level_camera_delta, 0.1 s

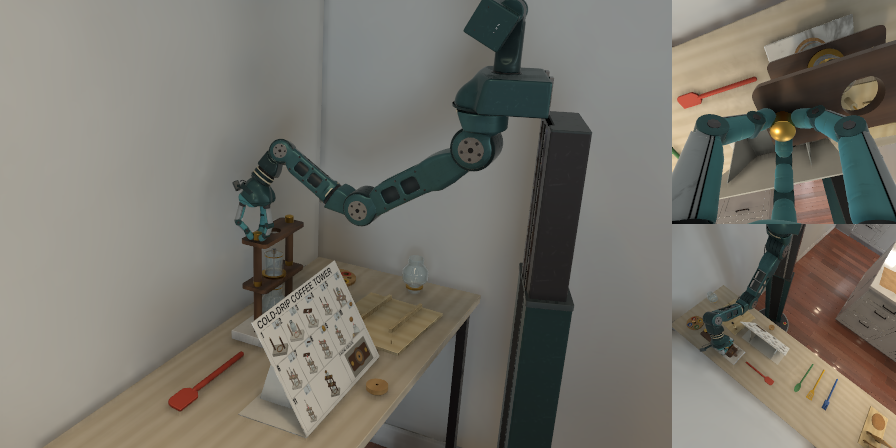R -192 764 1933, 1 100 0, 97 -1 25, 18, tips 0 -18 151, 15 9 150, -15 9 150. Base. Camera 1094, 1 35 94, 100 -3 0

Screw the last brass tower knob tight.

R499499500500534501485t500506497i493496496m508495496 B500500500
